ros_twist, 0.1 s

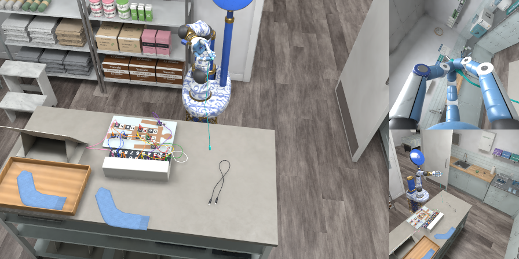R 524 80 757, 80 60 5, 3 4 -100, 1, tips 0 -6 143, 10 1 144, -10 0 144. Base. Camera 1849 149 1796, -64 -7 -76, -12 99 1

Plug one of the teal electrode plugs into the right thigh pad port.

twist: {linear: {x: -0.093, y: -0.063, z: -0.031}, angular: {x: -0.16, y: 0.14, z: -0.34}}
gripper: {position: 0.017}
thumb: {thumb_x: 0.000, thumb_y: 0.000, thumb_z: 0.000}
index: {index_x: 0.000, index_y: 0.000, index_z: 0.000}
middle: {middle_x: 0.000, middle_y: 0.000, middle_z: 0.000}
cmd_vel: {linear: {x: 0.000, y: 0.000}, angular: {z: 0.00}}
